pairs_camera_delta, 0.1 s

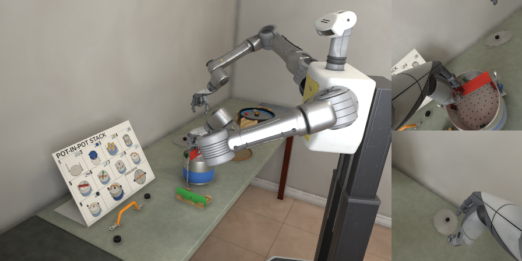R 22 -106 1812, -3 92 38, -84 -23 48, 36, tips 13 15 134, 17 87 136, 7 47 80, -11 43 72. L 7 95 1526, -8 90 42, 85 28 -45, 0, tips 17 -43 135, 26 -56 135, 7 -58 135, -11 -46 60. Base. Camera 822, 4 -92 -39

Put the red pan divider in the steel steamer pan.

R: position x=+0 y=+0 z=+0 thumb thumb_x=+0 thumb_y=+0 thumb_z=+0 index index_x=+0 index_y=+0 index_z=+0 middle middle_x=+0 middle_y=+0 middle_z=+0 ring ring_x=+0 ring_y=+0 ring_z=+0 | L: position x=+0 y=+10 z=+4 rotation rx=+0.1 ry=+0.0 rz=+0.0 thumb thumb_x=+2 thumb_y=-17 thumb_z=-6 index index_x=-3 index_y=+10 index_z=-4 middle middle_x=-1 middle_y=+7 middle_z=-4 ring ring_x=+0 ring_y=+0 ring_z=+0 | base forward=+0 left=+0 turn_left=+0.0
